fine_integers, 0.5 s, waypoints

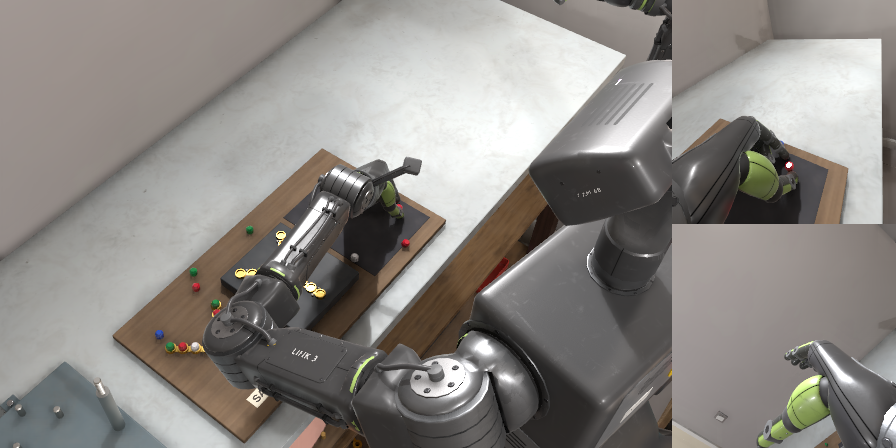R 369 -256 488, 30 95 6, 95 -30 7, 96, tips 15 -12 123, 21 106 124, 4 106 125, -13 107 122, -28 104 102. L 462 -127 29, -26 -38 -89, -83 56 0, 10, tips 15 -29 124, 15 -64 125, 6 -44 75, -10 -40 66, -21 -39 59. Camera -157 536 1093, 48 -41 -78, -65 -76 0
36852,-25637,48832,-13497,-10704,-15177,9600,1493,-1201,12307,2112,10563,12425,394,10632,12533,-1255,10667,12163,-2815,10435,10224,46188,-12691,2865,12703,-23880,3046,1020,1546,-2898,12415,1530,-6449,12545,616,-4387,7474,-972,-4017,6586,-2138,-3889,5938

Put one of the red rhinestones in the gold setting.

36852,-25634,48843,-13500,-10715,-15180,9600,1492,-1200,12307,2112,10562,12425,393,10631,12533,-1256,10666,12164,-2816,10434,10224,46174,-12679,2824,12711,-23886,3053,38,1537,-3519,12432,1660,-5452,12553,611,-4381,7476,-978,-4022,6541,-2085,-3900,5851
